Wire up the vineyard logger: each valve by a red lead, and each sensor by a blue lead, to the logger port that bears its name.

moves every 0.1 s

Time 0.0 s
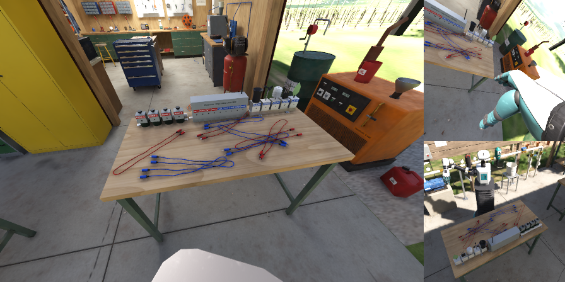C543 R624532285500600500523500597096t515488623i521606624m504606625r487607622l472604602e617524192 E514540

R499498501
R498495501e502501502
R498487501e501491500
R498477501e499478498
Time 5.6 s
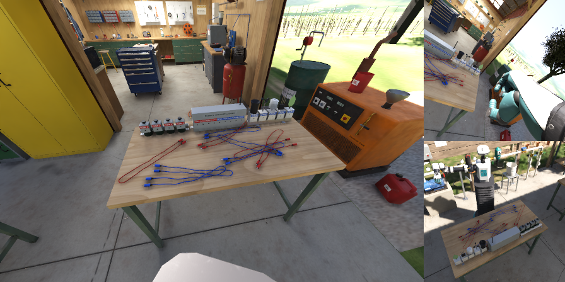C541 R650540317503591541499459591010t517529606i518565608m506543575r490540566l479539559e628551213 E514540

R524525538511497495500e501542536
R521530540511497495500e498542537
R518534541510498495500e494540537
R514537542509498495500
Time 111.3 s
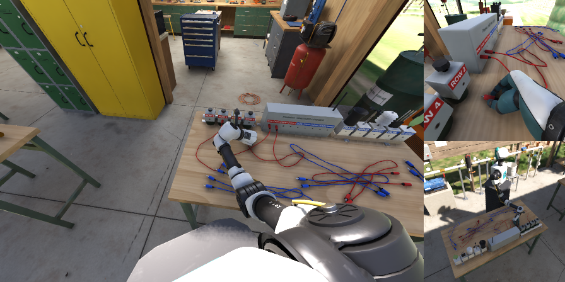C549 R553653396514579560597500477002t515534625i516558626m506545565r490542558l479541553e535621295 E478548

R499503499
Ri501491498
R500503499t500510497i502490497r500500499l500500499
Rt500511497i502489496m500501498r500501498
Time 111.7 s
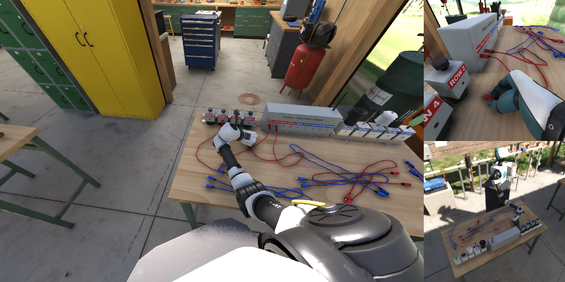C549 R553653397514578561597500478001t516535625i516558626m506544566r490542558l478541553e535621295 E478548

Rt500512496i502488495l500501498
Rt500513496i502487495m500501498
Rt500517494i502483494r499501499
R500502499t500518493i502482493m500500499
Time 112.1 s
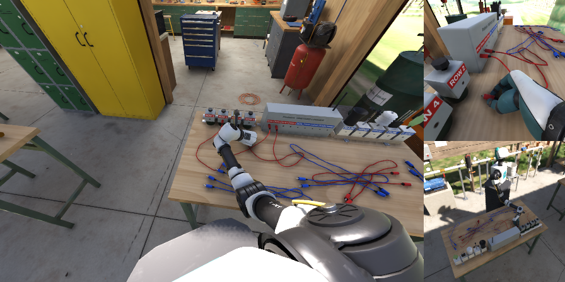C549 R553653397514578561597500478001t516535625i516558626m506545564r490543557l478542551e535621295 E478548

R500500499
R499497499m500500499r500500499
R499490499
R499481498
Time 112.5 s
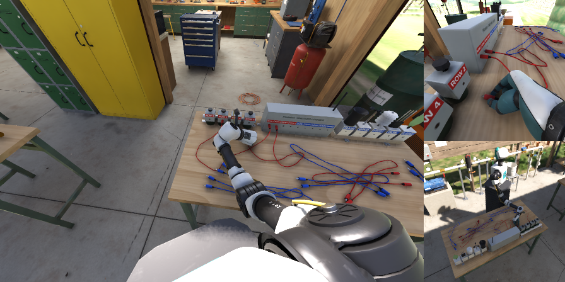C549 R553652396514579560597500478001t515536624i516558626m507545563r490543556l478542551e535621295 E478548

R500474502501500501500t500513496i502486495
R501474507501500504500t500508498i501490497
R502476513502500505500
R502478515502500506500i502490497m500500501
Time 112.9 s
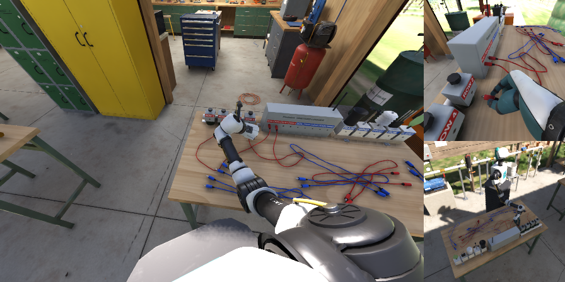C549 R554643400510578561597505478002t515534625i516558626m507545563r490543556l478542551e536619298 E478548

R502482512501500505500t501510497r500500501
R501489506
hold
hold
R499497500
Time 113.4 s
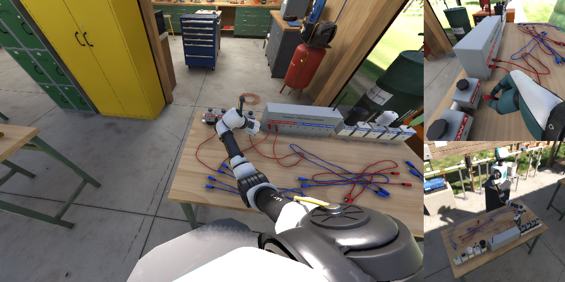C549 R554640403507578562597508478002t515535625i516558626m507545564r490543557l478542551e537617301 E478548

R500497503
R500497504
R500498504
R500498504
